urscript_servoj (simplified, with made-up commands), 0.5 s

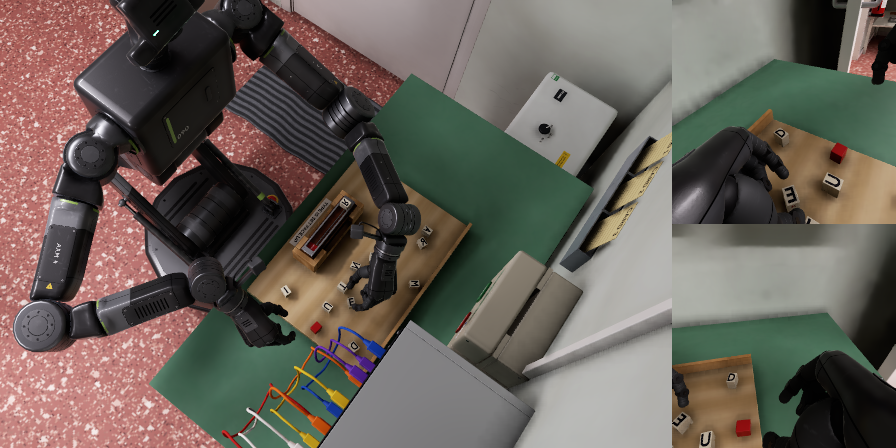R joints 71 65 -74 124 -141 65 -71, 506 -220 938, 28 47 -84, 85 -52 0, 19, tips 15 23 124, 15 71 125, 6 43 74, -10 40 66, -22 39 60. L joints 64 8 -50 58 77 -64 1, 576 -66 869, -34 -39 -85, -76 65 1, 20, tips 15 -22 125, 15 -71 125, 6 -44 74, -10 -40 66, -21 -39 59. Torso joints 264. Base. Camera 724 -405 2246, -19 31 -93, 80 60 3
right: servoj([1.2444, 1.1270, -1.2829, 2.1652, -2.4601, 1.1423, -1.2322])
right: rq_move(204)
right: set_thumb([0.015, 0.023, 0.124])
right: set_index([0.015, 0.071, 0.125])
right: set_middle([0.006, 0.043, 0.074])
right: set_ring([-0.010, 0.040, 0.066])
right: set_little([-0.022, 0.039, 0.060])
left: servoj([1.1149, 0.1378, -0.8717, 1.0209, 1.3461, -1.1244, 0.0198])
left: rq_move(202)
left: set_thumb([0.015, -0.022, 0.125])
left: set_index([0.015, -0.071, 0.125])
left: set_middle([0.006, -0.044, 0.074])
left: set_ring([-0.010, -0.040, 0.066])
left: set_little([-0.021, -0.039, 0.059])
set_torso([0.264])
set_base([0.000, 0.000, 0.0000])

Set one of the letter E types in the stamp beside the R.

right: servoj([1.2527, 1.1920, -1.2713, 2.1146, -2.4260, 1.1243, -1.2613])
right: set_thumb([0.016, 0.022, 0.124])
right: set_little([-0.021, 0.039, 0.060])
left: servoj([1.1165, 0.1333, -0.8725, 1.0164, 1.3441, -1.1222, 0.0206])
left: rq_move(203)
left: set_thumb([0.015, -0.022, 0.124])
left: set_index([0.014, -0.070, 0.125])
